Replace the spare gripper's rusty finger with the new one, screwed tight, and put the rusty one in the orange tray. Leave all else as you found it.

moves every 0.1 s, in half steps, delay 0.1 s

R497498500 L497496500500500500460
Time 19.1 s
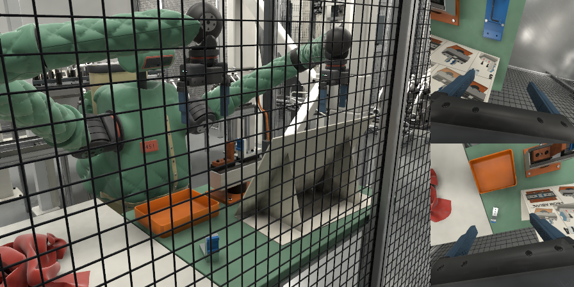C515 R490543466500600500576500564110e369509439 L595556550500600500576500564110e594520675

L489504504502500501460
L474518510503500502460
L454538520506500505460
L431558530509500507475
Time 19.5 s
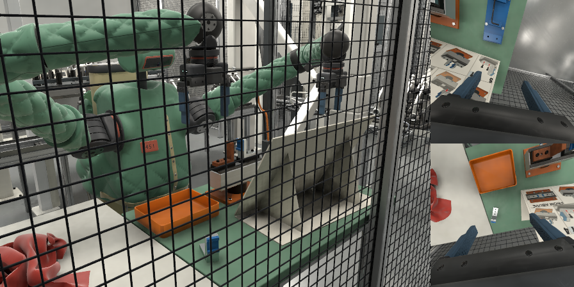C515 R491543466500600500576500564110e369509439 L592559552498600502576500565074e595521675

L419572536513500510500e506516502
L412578538513500513500e506516502
L412578538513500513500e508518496
L412578538514500511500e511520493
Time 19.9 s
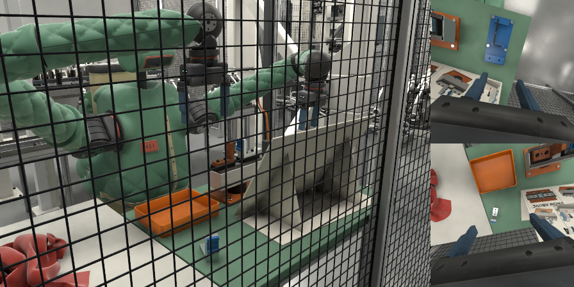C515 R490543466500600500576500564110e369509439 L575575559491599511576500564060e595526678

L411578540514500511500e511518489
L412576538513500513500e511516486
L425574535511500511500e517530485
L442568529508500509500e519544485
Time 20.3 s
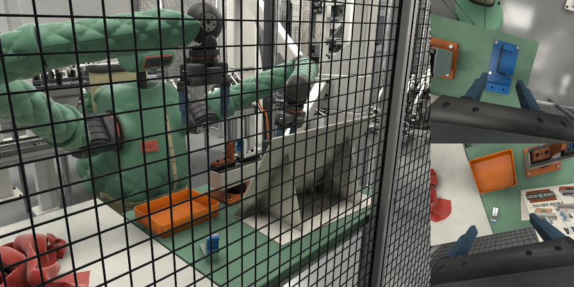C515 R491543466500600500576500564110e369509439 L556593568483596521577500564060e597530678

L463556522e514536488
L480536513e509522492
L491518505e505508491
L496508502
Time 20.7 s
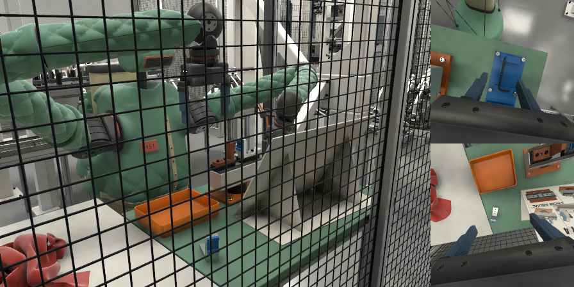C515 R491543466500600500576500565110e369509439 L550604572480595523577500564060e600537678

L497500500
hold
hold
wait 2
L497494500
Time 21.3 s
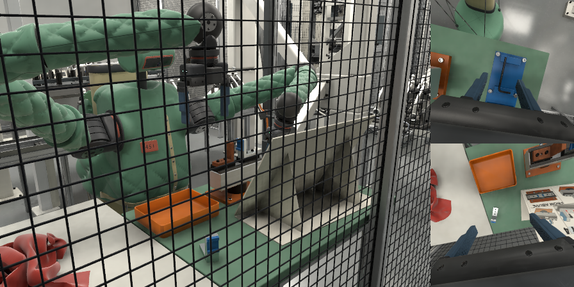C515 R491543466500600500576500564110e369509439 L550605572480595523577500564060e600538678

hold
hold
L496500502502500501462
L494516505
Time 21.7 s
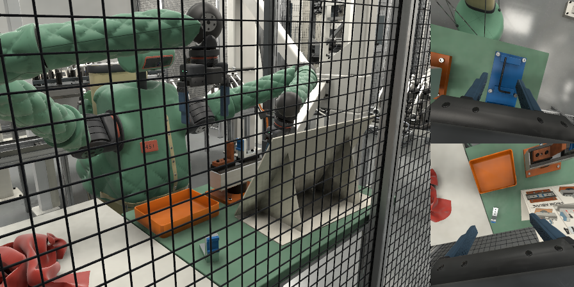C515 R491543466500600500576500564110e369509439 L550605572480595523577500564060e600538678

L491534511e509528492
L489546514e512544497
L487550513
L490536510
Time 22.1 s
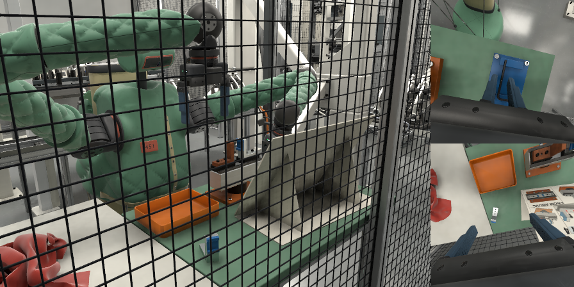C515 R491543466500600500576500564110e369509439 L548613574480595524577500564022e601543678

L492518507
L495506504
hold
hold
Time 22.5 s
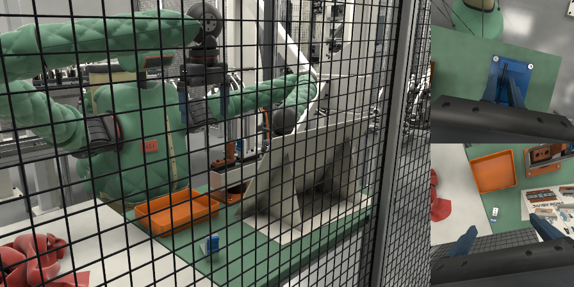C515 R490543466500600500576500564110e369509439 L547617575480595524577500564022e602546679

L497498500501500498478
hold
L497496500500500500500
hold
hold
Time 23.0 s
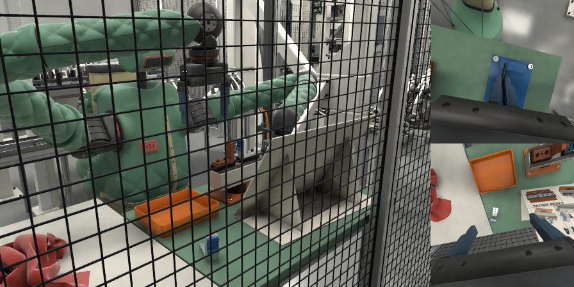C515 R491543466500600500576500564110e369509439 L547617575480595524577500564005e602546678

hold
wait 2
R501498511504514498460 L497484500
R506498525510534497460 L497468500
R511496544517556498460e511488506 L495446496497502500500
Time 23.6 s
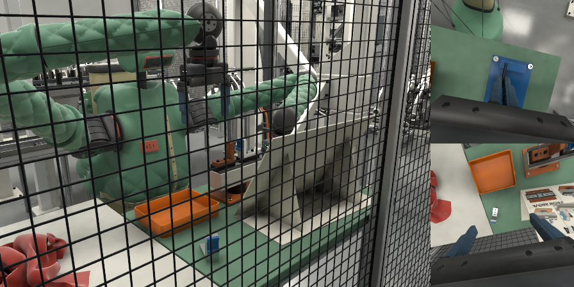C515 R491544467500600501579499561110e369509439 L547616575480595524577500564005e602546679

R518496559522576497500e511480511 L490426490493508502500
R521496567527586501460e511478511 L480404480485516503500
R521498567530586503460e511478511 L472394471479524504500
R523496568534588508473e513476513 L467386464475528503500
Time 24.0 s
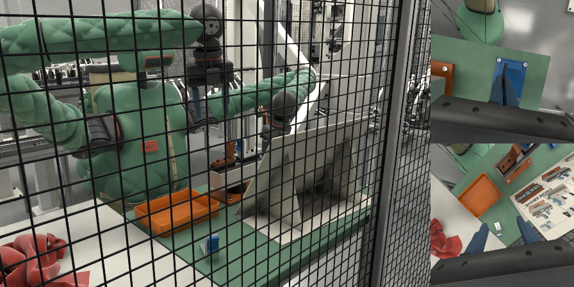C515 R495543478505599515599493513049e370504442 L545601573480596519580505559005e600542680

R523496568536588513500e515476514 L465386460472530504500
R523496568535586517500e516476515 L465384460472532504500
R523496568537582521500e515476517 L465388460473532502500
R525494570539582525500e517472518 L463388459470532500500
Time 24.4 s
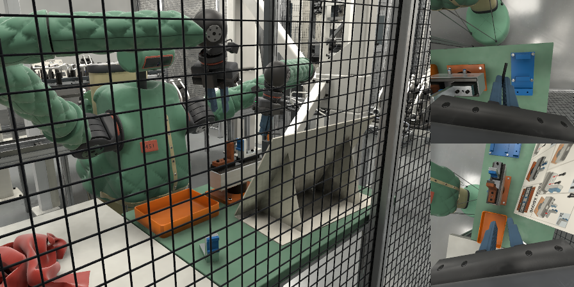C515 R501543493512593534586507449022e371498446 L539577565481598504591516538005e598533678

R521494567541580529500e517472518 L460398457470534497500
R522494570541578532500e518472519 L453424446465540493500
R521494567543576536500e520472520 L445456437459544491500
R523494566543572539500e524472521 L437490428454548487500
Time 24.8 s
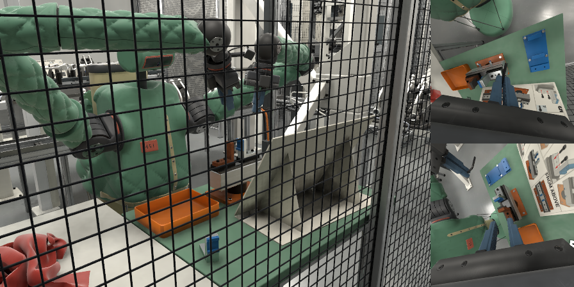C515 R506542508519584551538542417022e373491451 L531556555482597486598519508005e596523672

R522494563542566540500e525474520 L433512423452550483500
R516494548534550531500e522482514 L444518439464540485500
R507494530523530520500 L461514459476526489500
R501496516511516511500 L477508480485514493500
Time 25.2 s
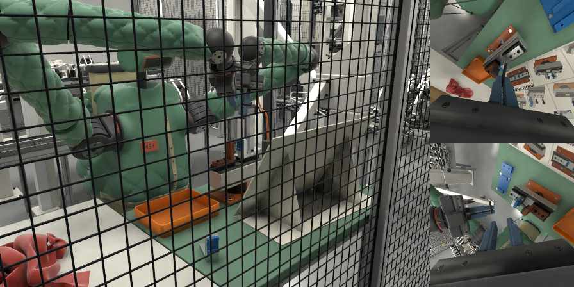C515 R512542520524573564484568428022e376484456 L518557540484592463596505471005e598520663

R499498507506506505500 L491502493
hold
R497498500500500500500
hold
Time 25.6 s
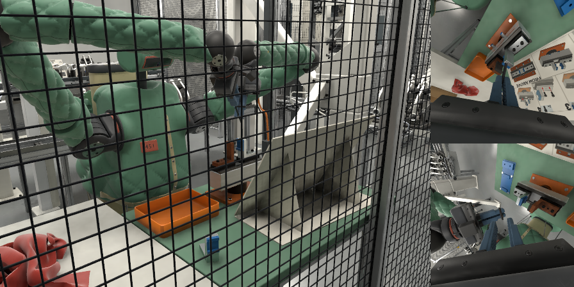C515 R512542523525570567475571434022e377484457 L516558537484589458594500465005e598520661

hold
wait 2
R494496501
hold
R494496501
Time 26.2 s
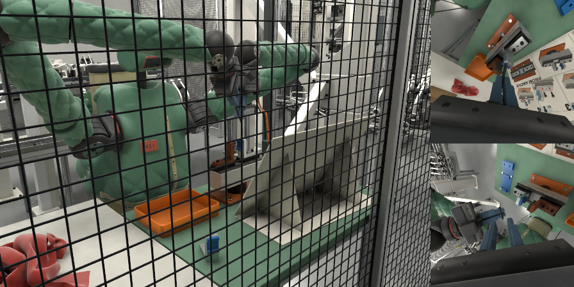C515 R512541523525571566475571434022e377483457 L516558537484590458594501465005e598520661

hold
hold
R501508511
R507522523
R512536537502502501500
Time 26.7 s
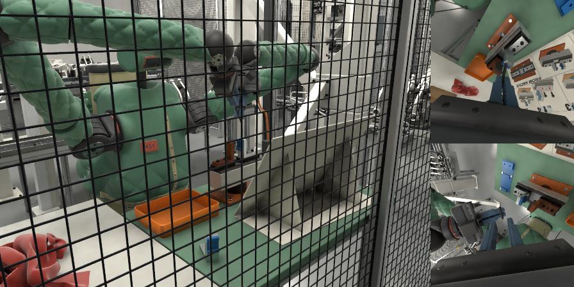C515 R512542523525571566475571434022e377483457 L516558537484590458594500465005e598520661

R513542543
R509534535e538500499
R506520522e528500499
R500506510e517504498
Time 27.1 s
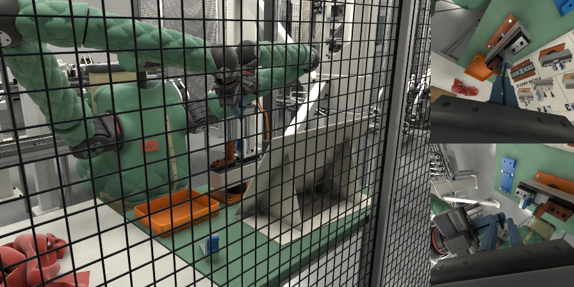C515 R515551531525570567474571435022e384483457 L516558537484590458594501465005e598520661

hold
R496498499
R497498500500500500478
R497498500
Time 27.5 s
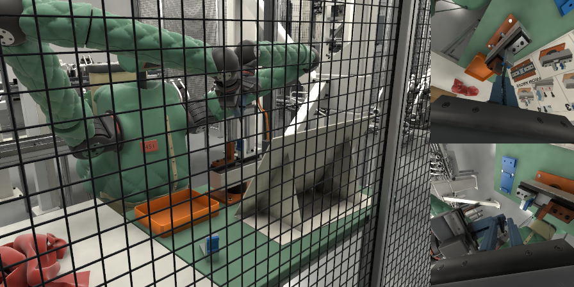C515 R516552533525570567474571435022e385483457 L516558537484590458594500465005e598520661

hold
hold
hold
hold
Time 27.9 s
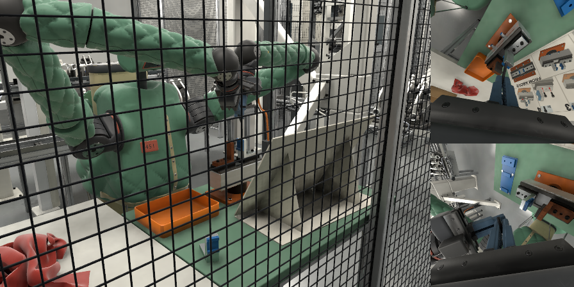C515 R516552533525570567474571435004e385483457 L516558537484590458594501465005e598520661

hold
hold
L497498500500500500521
hold
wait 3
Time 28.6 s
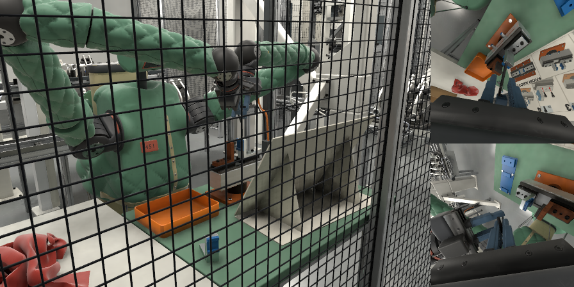C515 R516552533525570567474571435004e385483457 L516558537484590458594501465026e598520661

hold
L498492503
L499482507
R494498498496498499500 L503466515
R489498491486494499500 L507452523501502498500e494498524
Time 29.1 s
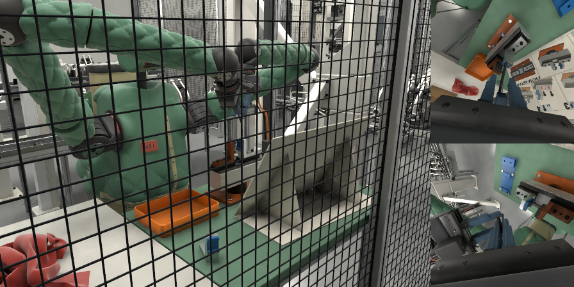C515 R516552532525571566474571434004e385483457 L516556538484590459594501465026e598520662

R479498484471486498500 L519454535505506494500e494502528
R468498476457478497500 L531470544511514489500e499512527
R462498468447472500500 L550498556518524483500e505528526
R460498464445468503500e502458547 L568524565526536477500e509534525
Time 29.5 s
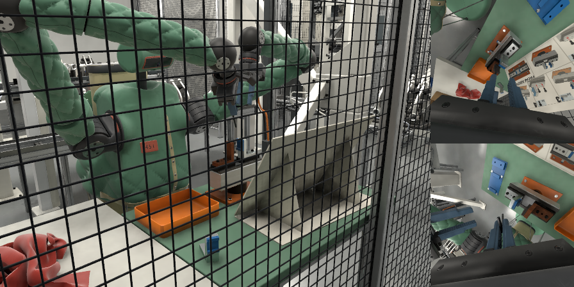C515 R511552528519585550485553416004e383476464 L522549547486593465590497458026e596521668

R461498462445466506500e508474529 L579542571532542474500e510538520
R459498458445464508500e513486515 L585550573538546474500e509540517
R463500463451468511500e518494506 L572542561534540478500e507534513
R469512471461474511500e523494510 L548528542525528487500e505524506
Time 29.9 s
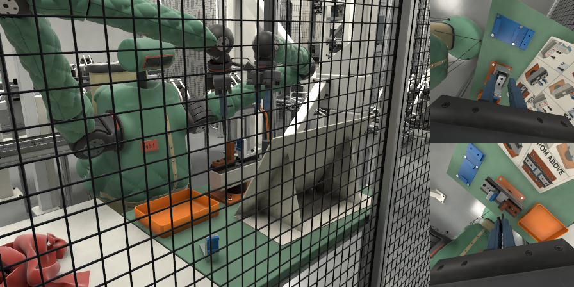C515 R503552520506599516507515401004e382469472 L540558562496599490572496431026e598529675

R477528480475482509500e526492512 L526514525516516492500e503514502
R487544490486490505500e529498502 L510506513
R494546498e528504494
R496534499 L497498500501502498500
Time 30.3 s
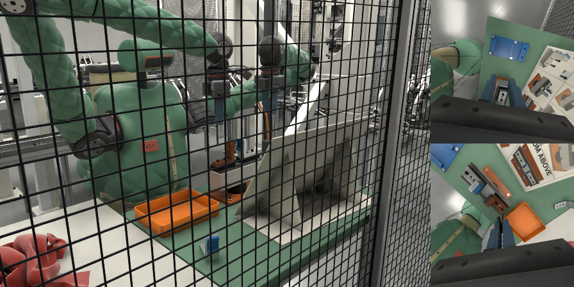C515 R499560516500600500518500402004e385467474 L545561567500600500565500424026e598532677

R497518500 L497498500
R496506502
R496500502
hold
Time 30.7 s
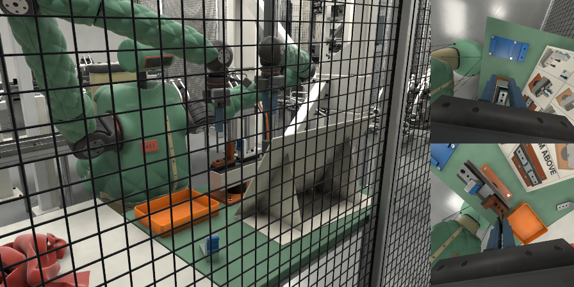C515 R499564516500600500518500402004e387468474 L545561567500600500564500423026e598532677

R497498500
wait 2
R497508500
R496518502500498500500
R496526502500496500500
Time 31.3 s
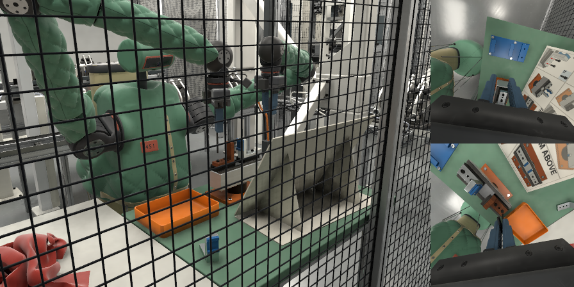C515 R499565516500600500518500402004e388468473 L545561567500600500564500423026e598532677

R499526502500496500500
R499520502
R497512500
R496506499
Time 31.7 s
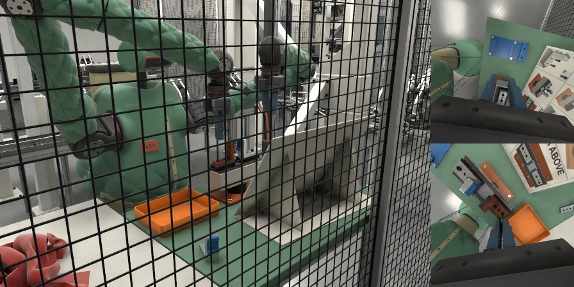C515 R500570517500600500520500402004e390469472 L545561567500600500564500423026e598532677

hold
hold
hold
R496502502500456500500e516524472
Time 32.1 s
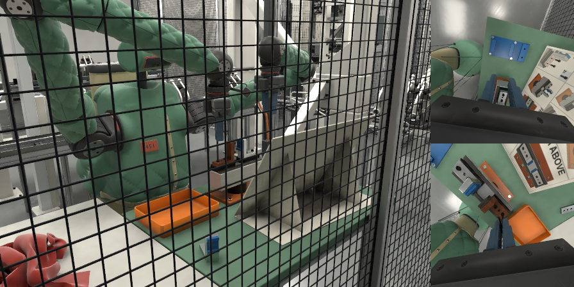C515 R499571517500600500520500402004e390470471 L545561567500600500564500423026e598532677

R496500505500412500500
R494500505500396500500e519564433
R492500504501396498500e518564438
R491500505501394498500e518564441
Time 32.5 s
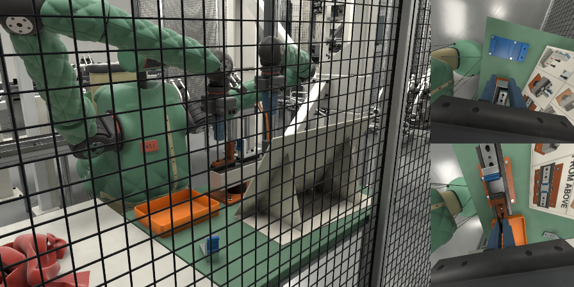C515 R499571517500600500573500431004e392478463 L545561567500600500564500423026e598532677

R491500505500392500500e520566442
R492498504502394501500e520568447
R492498501502396501500e518568448
R491498498503396500500e517566452
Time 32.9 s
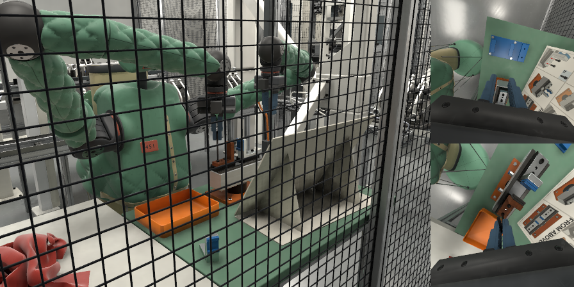C515 R498571518500600500600500504004e394490452 L545561567500600500564500423026e598532677

R491498498503394500500e517564455
R491498498502392501500e519566459
R491498498500394500500e521564463
R492498497500394500500e520564465
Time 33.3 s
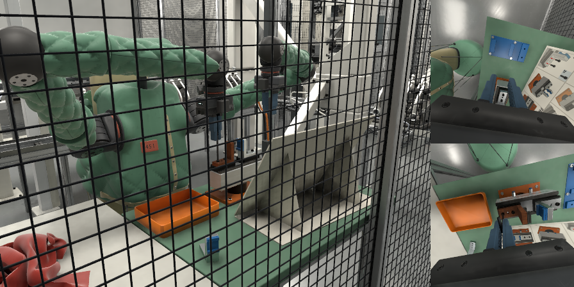C515 R497570517500600500567500574004e396502443 L545561567500600500564500423026e598532677

R494498495502404501500e518556471
R494494498502454501500e511530486
R495490504500514500500
R498486506499566502500e498466519
